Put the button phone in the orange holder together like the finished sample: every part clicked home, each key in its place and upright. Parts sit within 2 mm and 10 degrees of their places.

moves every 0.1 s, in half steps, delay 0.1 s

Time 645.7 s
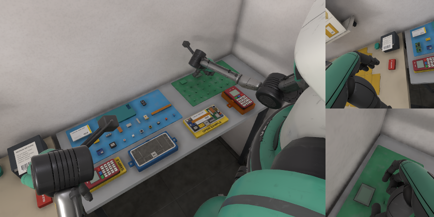C549 R547696476483595528585499553030t516516607i516578607m507543574r490540566l478539560e591639388 L449618301501600500583500445096t515512623i521394624m504394625r488393622l472396602e490618220

hold
hold
hold
R492512512
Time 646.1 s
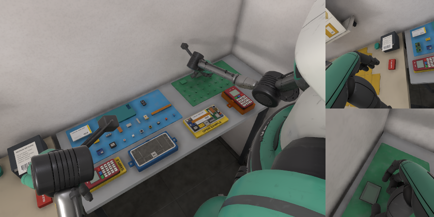C549 R546698477483594528585500553030t516516607i516578607m507543574r490540566l478539560e590639388 L449618301501600500583500445096t515512623i521394624m504394625r488393622l472396602e490618220

R486520522502500501500
R488520516
R498516506
hold
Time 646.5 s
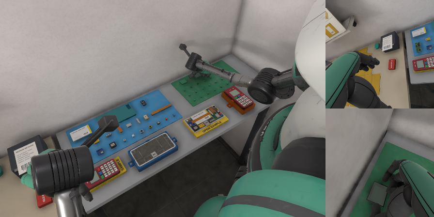C549 R544702480482594529585500553030t516516607i516578607m507543574r490540566l478539560e585637390 L449618301501600500583500445096t515512623i521394624m504394625r488393622l472396602e490618220

hold
Rt500502499i500497500
R500500500t500505499i500495500
hold
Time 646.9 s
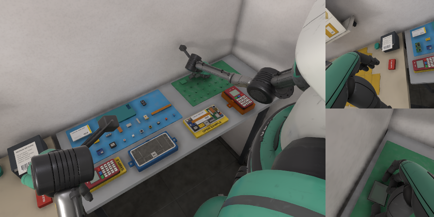C549 R544702480482594529585500553028t516517607i516576607m507543574r490540566l478539560e585637390 L449618301501600500583500445096t515512623i521394624m504394625r488393622l472396602e490618220

Rt501505500i501495500
Rt500501500i500500501
Ri500498499
Rt500503499i501495498m500500497r500500497l501500498
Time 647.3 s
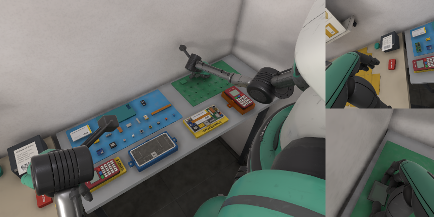C549 R544702480482594529585500553024t516520607i517573608m507543574r490540566l478539560e585637390 L449618301501600500583500445096t515512623i521394624m504394625r488393622l472396602e490618220

Rt500505499i501494498
Rt500504499m500500497l501501497
Rt500502499i500497499m500500497r500500497l501500497
Ri500498499m500500497
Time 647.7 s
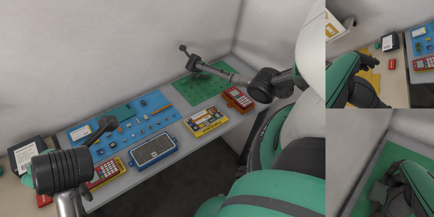C549 R544702480482594529585500553024t516519607i517573608m507543570r490540562l479540556e585637390 L449618301501600500583500445096t515512623i521394624m504394625r488393622l472396602e490618220

Rm500500497r500500497l500500498
Rt500501499r499501498
R500498500l500501499
R500490500
R503478497
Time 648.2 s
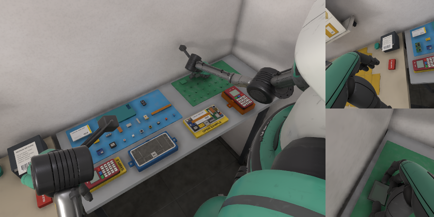C549 R544702480482594529585500553024t517520606i516574607m507543567r490541560l479540554e586637390 L449618301501600500583500445096t515512623i521394624m504394625r488393622l472396602e490618220

R515468486
R529462470
R549466447r500501500
R566474431t500502499i501496499m500501499r500501499l500500499e592530453
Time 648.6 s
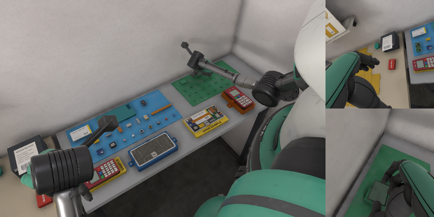C549 R547696477482594529585500553024t517520606i516574607m507543567r490541559l479540554e592640387 L449618301501600500583500445096t515512623i521394624m504394625r488393622l472396602e490618220

R576484420t500503499i501495499m500501498l500501498e600524447
R580490416498500499500m500501497r500501498e600516438
R582496413t499504499i500494498r500501498l500501498e595508432
R581498414t500505499i501493498m500500498r500501498e592498429
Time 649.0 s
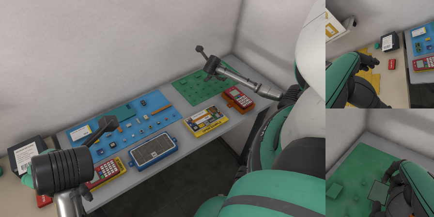C549 R564692458482594529585500553024t517520606i517574608m507545565r490542558l478541552e617645371 L449618301501600500583500445096t515512623i521394624m504394625r488393622l472396602e490618220

R574502422e579492434
R564508434t500505499e566488441
R545514452i501494498m500501499
R531514468t500504499
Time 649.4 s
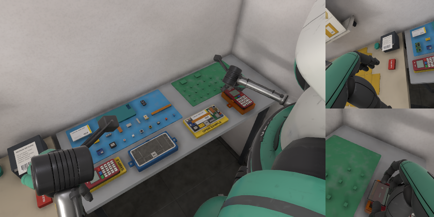C549 R578692444482594529584500553024t516520607i517573608m507544563r490543557l478542551e630644361 L449618301501600500583500445096t515512623i521394624m504394625r488393622l472396602e490618220

R515510483t499502499i500497499
Rt499501499m500499502r500500501l501500501
R500500500m500499503r500499502
Rt500501499l501499502
